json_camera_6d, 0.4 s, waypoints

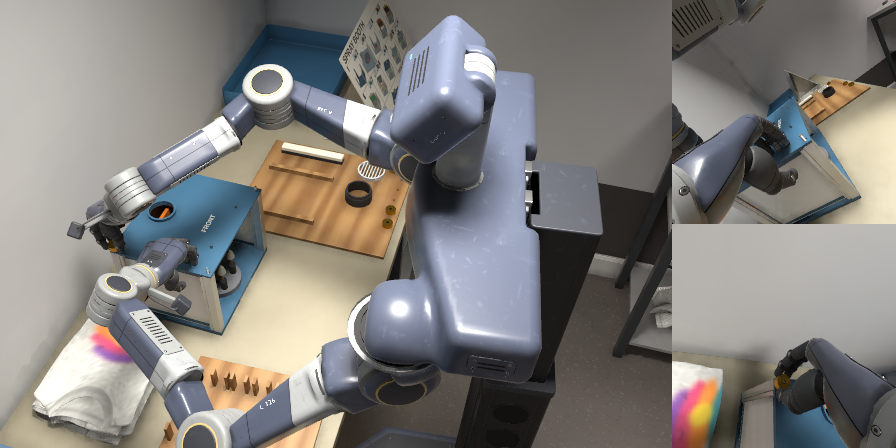R -441 41 1409, 0 69 72, -72 -50 48, 15, tips 8 32 123, 24 59 125, 6 65 125, -10 41 57, -21 40 52. L -290 93 1376, 13 34 93, -28 91 -29, 34, tips 15 -22 124, 21 -71 125, 4 -72 125, -12 -72 121, -27 -73 109. Base. Camera 2055, 0 -69 -72
{"right": {"position": [-0.441, 0.041, 1.409], "rotation": [-0.691, 0.522, -0.500, -0.723, -0.497, 0.481], "gripper": 0.015, "thumb": [0.008, 0.032, 0.123], "index": [0.024, 0.059, 0.125], "middle": [0.006, 0.065, 0.125], "ring": [-0.010, 0.041, 0.057], "little": [-0.021, 0.040, 0.052]}, "left": {"position": [-0.290, 0.093, 1.376], "rotation": [0.951, 0.226, -0.213, -0.283, 0.913, -0.294], "gripper": 0.034, "thumb": [0.015, -0.022, 0.124], "index": [0.021, -0.071, 0.125], "middle": [0.004, -0.072, 0.125], "ring": [-0.012, -0.072, 0.121], "little": [-0.027, -0.073, 0.109]}, "base": [0.000, 0.000, 0.000]}

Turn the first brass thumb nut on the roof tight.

{"right": {"position": [-0.442, 0.040, 1.411], "rotation": [-0.862, 0.372, -0.344, -0.507, -0.620, 0.599], "gripper": 0.000, "thumb": [0.023, 0.057, 0.115], "index": [0.021, 0.049, 0.122], "middle": [0.005, 0.052, 0.119], "ring": [-0.011, 0.044, 0.055], "little": [-0.022, 0.041, 0.051]}, "left": {"position": [-0.290, 0.098, 1.380], "rotation": [0.951, 0.222, -0.217, -0.283, 0.907, -0.311], "gripper": 0.033, "thumb": [0.015, -0.022, 0.124], "index": [0.021, -0.071, 0.125], "middle": [0.004, -0.068, 0.125], "ring": [-0.012, -0.072, 0.121], "little": [-0.027, -0.073, 0.109]}, "base": [0.000, 0.000, 0.001]}
